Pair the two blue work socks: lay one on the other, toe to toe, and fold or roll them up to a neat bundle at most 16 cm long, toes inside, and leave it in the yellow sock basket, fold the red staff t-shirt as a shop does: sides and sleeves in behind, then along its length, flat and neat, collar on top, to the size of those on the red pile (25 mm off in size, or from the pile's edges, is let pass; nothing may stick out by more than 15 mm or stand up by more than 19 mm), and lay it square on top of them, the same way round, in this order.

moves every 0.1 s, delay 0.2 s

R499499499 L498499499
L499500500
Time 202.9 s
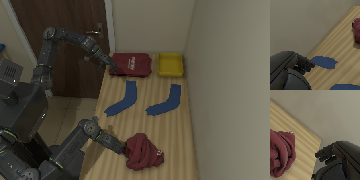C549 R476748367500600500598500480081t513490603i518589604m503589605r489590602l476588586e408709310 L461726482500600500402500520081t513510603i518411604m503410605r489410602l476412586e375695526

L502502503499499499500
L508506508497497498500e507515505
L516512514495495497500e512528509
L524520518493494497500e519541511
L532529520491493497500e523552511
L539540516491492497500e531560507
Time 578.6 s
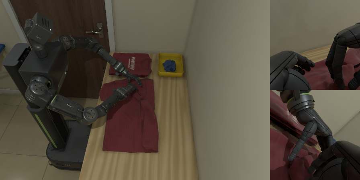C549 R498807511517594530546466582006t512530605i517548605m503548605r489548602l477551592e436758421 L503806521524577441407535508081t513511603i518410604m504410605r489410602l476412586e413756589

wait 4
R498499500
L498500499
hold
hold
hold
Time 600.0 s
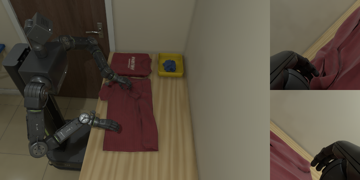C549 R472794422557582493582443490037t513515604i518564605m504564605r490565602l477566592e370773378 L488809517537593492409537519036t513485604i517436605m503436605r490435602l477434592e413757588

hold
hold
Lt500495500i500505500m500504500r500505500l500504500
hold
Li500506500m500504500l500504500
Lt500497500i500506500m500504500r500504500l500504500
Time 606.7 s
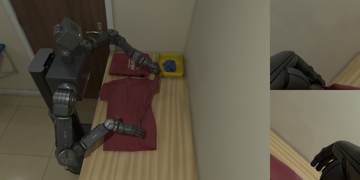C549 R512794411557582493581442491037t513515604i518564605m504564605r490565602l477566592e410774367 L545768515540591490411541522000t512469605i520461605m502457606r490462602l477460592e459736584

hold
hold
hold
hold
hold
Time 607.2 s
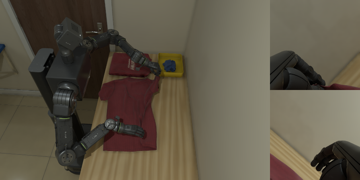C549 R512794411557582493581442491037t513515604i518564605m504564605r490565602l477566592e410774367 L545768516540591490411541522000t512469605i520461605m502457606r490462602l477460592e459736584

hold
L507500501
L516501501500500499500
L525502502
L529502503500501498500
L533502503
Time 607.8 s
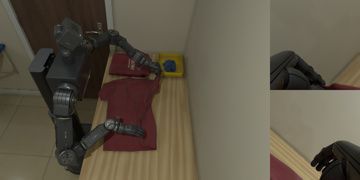C549 R512794411557582493581442491037t513515604i518564605m504564605r490565602l477566592e410774367 L549768516540591490411541522000t512469605i520461605m502457607r490462602l477460592e462737583

L534502503499500498500
L534503503499500498500
L533505503500500498500
L532508502500500498500
L530512501500500498500
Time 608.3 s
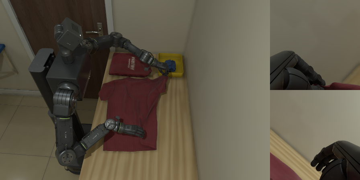C549 R512794411557582493581442491037t513515604i518564605m504564605r490565602l477566592e410774367 L563770517541590489412543522000t512469605i520461605m502457607r490462602l477460592e468739577

L529518501
L528523501e516507479
L527527501500499498500e516508477
L525528500e515509476
L522526500e513509476
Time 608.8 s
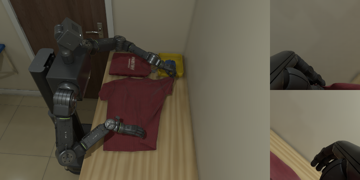C549 R512794411557582493581442491037t513515604i518564605m504564605r490565602l477566592e410774367 L576777518543590489413544522000t512469605i520461605m502457607r490462602l477460592e475741568

L518522500500500499500
L512514500
hold
hold
hold
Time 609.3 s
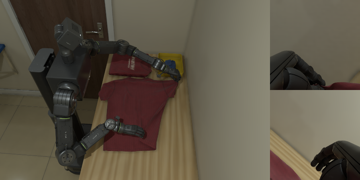C549 R512794411557582493581442491037t513515604i518564605m504564605r490565602l477566592e410773367 L584786518544589489413545522000t512469605i520461605m502457607r490462602l477460592e479744561

hold
hold
R500502506
R501505513500501500500
R502507520500502500500
R502509525500503500500
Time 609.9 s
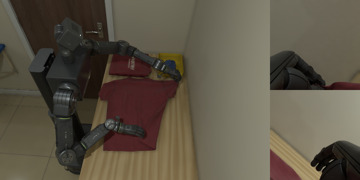C549 R512795413557582493581442491037t513515604i518564605m504564605r490565602l477566592e410775368 L585787518544589489414545522000t512469605i520461605m502457607r490462602l477460592e479744561

R503510527500503500500
R503511528500503500500
R503512525
R503512523501502500500e508513524
R504513519501502500500e508511521
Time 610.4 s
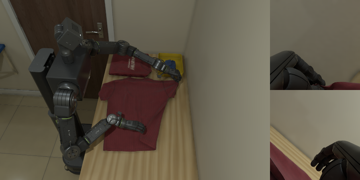C549 R514800424557582490581443487037t513515604i518564605m504564605r490565602l477566592e413783380 L585787518544589489414545522000t512469605i520461605m502457607r490462602l477460592e479744561

R504514517500503500500e507510520
R506514514
R507514512500502500500
R509513509
R510510507501502500500
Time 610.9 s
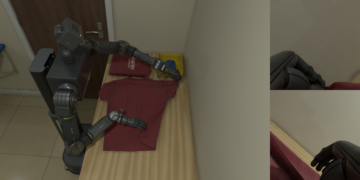C549 R517806431556582488580443484037t513515604i518564605m504564605r490565602l477566592e416787389 L585787518544589489414545522000t512469605i520461605m502457607r490462602l477460592e479744561

R511507502500501500500
R512503498
R513501494
R513500492
R513500491
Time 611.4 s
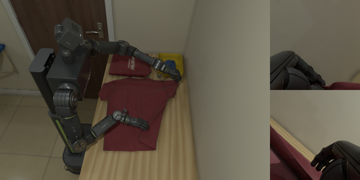C549 R521809432556582488580443483037t513515604i518564605m504564605r490565602l477566592e419788392 L585787518544589489414545522000t512469605i520461605m502457607r490462602l477460592e479744561

R511500492
R507500495
hold
hold
hold
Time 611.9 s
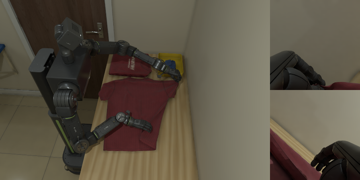C549 R526809429556582488580443483037t513515604i518564605m504564605r490565602l477566592e422788392 L585787518544589489414545522000t512469605i520461605m502457607r490462602l477460592e479744561

R499499499
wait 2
R499500497
R498500494
R497499489500499500500
R496499486500498500500
R496499483
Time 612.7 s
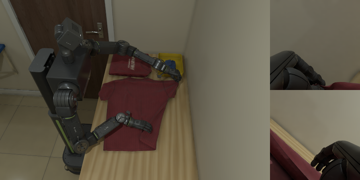C549 R526809428556582488580443483037t513515604i518564605m504564605r490565602l477566592e421787390 L585787518544589489414545522000t512469605i520461605m502457607r490462602l477460592e479744561

R496500482500498499500e496492481
R496500482500498499500
R496499482500498500500
R496499483500498500500
R496499485
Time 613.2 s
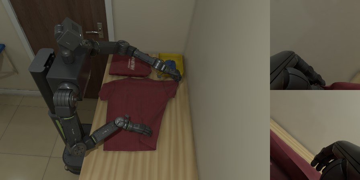C549 R524809420557582490581442486037t513515604i518564605m504564605r490565602l477566592e419784383 L585787518544589489414545522000t512469605i520461605m502457607r490462602l477460592e479744561

R497499489500499500500
hold
R498500498
hold
hold
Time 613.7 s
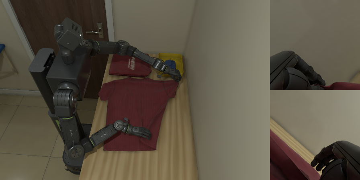C549 R523809416557582491581443487037t513515604i518564605m504564605r490565602l477566592e418782379 L585787518544589489414545522000t512469605i520461605m502457607r490462602l477460592e479744561

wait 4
R499500500t500504500i500495500m500496500r500496500l500495500
hold
R498501500t500504500m500496500r500496500l500495500
R497502500t500503500i500496500m500496500r500496500l500495500
R497502500t500503500i500496500m500496500r500496500l500495500
R497502500t500503500i500496500m500496500r500496500l500495500
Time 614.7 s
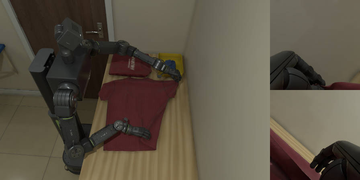C549 R523809416557582491581443487029t513518604i518559605m504560605r490560602l477561592e417782379 L585787518544589489414545522000t512469605i520461605m502457607r490462602l477460592e479744561

R497502500t500503500i500496500m500496500r500496500l500495500
Rt499503500i500496500m500496500r500496500l500495500
Rt499503500i500496500m500496500r500496500l500495500
Rt500504500i500495500m500496500r500496500l500495500
Rt500504500i500495500m500496500r500496500l500495500
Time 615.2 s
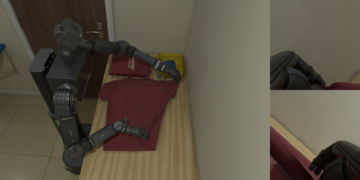C549 R522810416557582490581443487018t513523604i518553605m504554605r490554602l477553592e417782379 L585787518544589489414545522000t512469605i520461605m502457607r490462602l477460592e479744561

Rt500504500i500495500m500496500r500496500l500495500
Rt500504500i500495500m500495500r500496500l500495500
Rt500504500i500495500m500495500r500496500l500495500
Rt500504500i500495500m500495500r500496500l500495500
Rt500504500i500495499m500495500r500496500l500495500
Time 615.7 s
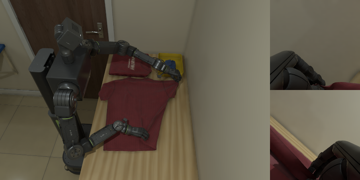C549 R522811416557582491581443487005t513529604i518545606m504546605r490547602l476544592e417782379 L585787518544589489414545522000t512469605i520461605m502457607r490462602l477460592e479744561

Rt500504500i500494498m500495500r500496500
Rt500505500m500495500r500496500
Rt500507500m500495500r500495500
Rt500508498i499497499m500497498r500495500
Rt501515495i499493498m500495497r500497500
